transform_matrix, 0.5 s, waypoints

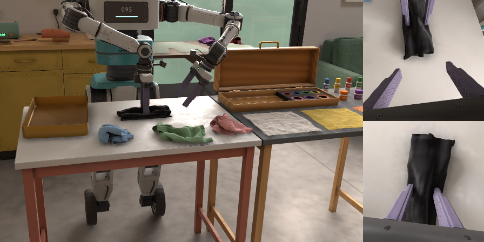R 411 33 30, 0 0 -100, 100 2 0, 46. L 413 202 71, -14 -53 -84, -98 -2 17, 100. Base. Camera 2111 -300 618, -90 27 -35, 27 96 3
right matrix: -0.020 1.000 0.002 0.411 1.000 0.020 0.004 0.033 0.004 0.002 -1.000 0.030; gripper: 0.046
left matrix: 0.105 -0.985 -0.138 0.413 -0.847 -0.015 -0.532 0.202 0.522 0.173 -0.835 0.071; gripper: 0.100
base: 0.000 0.000 0.000

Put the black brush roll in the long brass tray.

right matrix: -0.020 1.000 0.001 0.411 1.000 0.020 0.004 0.033 0.004 0.001 -1.000 0.030; gripper: 0.036
